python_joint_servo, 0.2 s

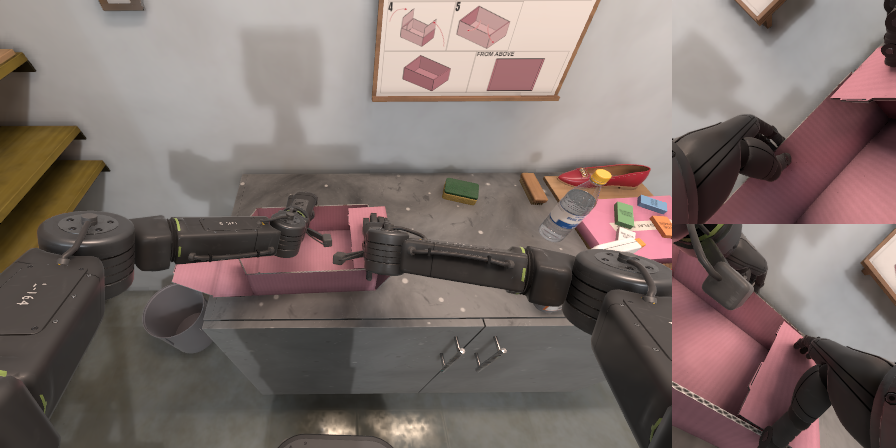R joints 58 30 -91 101 17 -72 86, 517 -61 884, 9 0 -100, 100 -2 9, 81, tips 13 -32 88, 18 111 89, 3 113 89, -11 111 87, -26 106 69. L joints 66 26 -105 79 -3 -48 102, 631 78 877, 41 -4 -91, -91 10 -41, 0, tips 13 -44 100, 18 -55 103, 3 -49 108, -10 -50 101, -23 -53 92. Torso joints 804. Base. Head 2 51. Camera 120 2 1469, 63 2 -78, 3 -100 0
right.servo_j([1.013, 0.524, -1.580, 1.768, 0.289, -1.261, 1.502])
right.gripper.move(0.081)
right.move_thumb(0.013, -0.032, 0.088)
right.move_index(0.018, 0.111, 0.089)
right.move_middle(0.003, 0.113, 0.089)
right.move_ring(-0.011, 0.111, 0.087)
right.move_little(-0.026, 0.106, 0.069)
left.servo_j([1.154, 0.447, -1.832, 1.385, -0.058, -0.838, 1.782])
left.gripper.move(0.000)
left.move_thumb(0.013, -0.044, 0.100)
left.move_index(0.018, -0.055, 0.103)
left.move_middle(0.003, -0.049, 0.108)
left.move_ring(-0.010, -0.050, 0.101)
left.move_little(-0.023, -0.053, 0.092)
torso.move(0.804)
base.move(0.000, 0.000, 0.000)
head.move(0.027, 0.894)

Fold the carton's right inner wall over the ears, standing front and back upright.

right.servo_j([0.995, 0.510, -1.590, 1.731, 0.264, -1.239, 1.514])
right.move_thumb(0.017, -0.031, 0.089)
right.move_index(0.017, 0.109, 0.090)
right.move_middle(0.004, 0.108, 0.093)
right.move_little(-0.026, 0.105, 0.070)
left.servo_j([1.139, 0.431, -1.834, 1.347, -0.051, -0.814, 1.790])
left.move_thumb(0.015, -0.055, 0.093)
left.move_index(0.017, -0.049, 0.101)
left.move_middle(0.003, -0.040, 0.105)
left.move_ring(-0.010, -0.048, 0.101)
left.move_little(-0.023, -0.051, 0.092)
torso.move(0.802)
head.move(0.028, 0.893)
